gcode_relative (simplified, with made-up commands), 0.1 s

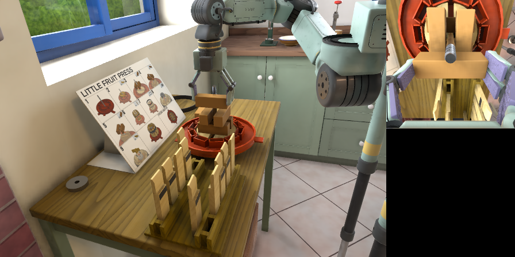R 573 -17 957, 0 0 -100, -100 0 0, 98. Base. Camera 329 721 1259, 35 -82 -46, -93 -36 -7

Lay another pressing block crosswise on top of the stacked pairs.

G91 G1 X0.1 Y-0.5 Z-2.4 A0.0 B0.0 C0.0 S89.0
